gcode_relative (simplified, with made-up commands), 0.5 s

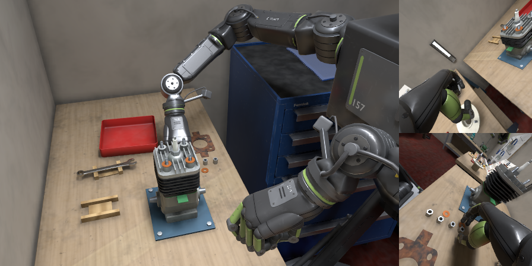R 400 -341 28, 2 9 -100, 21 97 9, 26, tips 15 26 124, 24 67 125, 6 67 125, -10 40 66, -21 39 60. L 435 135 233, 1 1 -100, -92 39 0, 18, tips 17 -23 106, 17 -70 108, 6 -44 74, -10 -40 66, -21 -39 60. Base. Camera 666 440 706, -31 -76 -57, -93 38 0

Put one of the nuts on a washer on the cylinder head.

T1 G91 G1 X0.5 Y-0.5 Z-9.1 A-0.1 B-0.2 C-1.0 S12.2
T1 M100 (thumb) 0.2 4.8 0.0
T1 M100 (index) 0.0 -8.0 0.1
T1 M100 (middle) 0.0 -6.0 0.1
T2 G91 G1 X-0.1 Y0.0 Z0.0 A0.0 B0.0 C0.0 S18.5
